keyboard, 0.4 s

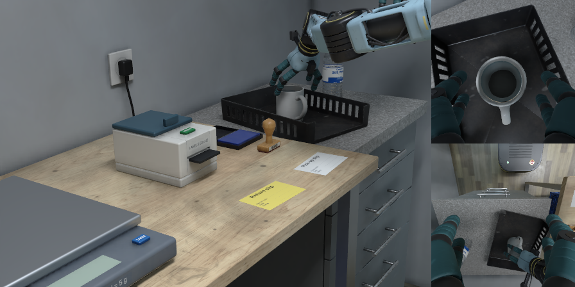R 457 220 1659, 0 100 0, -59 0 -81, 112, tips 19 -66 131, 19 66 131, -19 66 131, -19 -66 131. L 206 435 1758, -21 83 52, 93 0 38, 99, tips 19 59 131, 19 -56 131, -19 -58 131, -19 57 132. Camera 521, -1 32 95, 100 3 0

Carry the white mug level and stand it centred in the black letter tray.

R> s1 L> d17 r48 s41 z13 thumb -1 -4 1 index 0 1 1 middle 0 1 1 ring 0 2 0
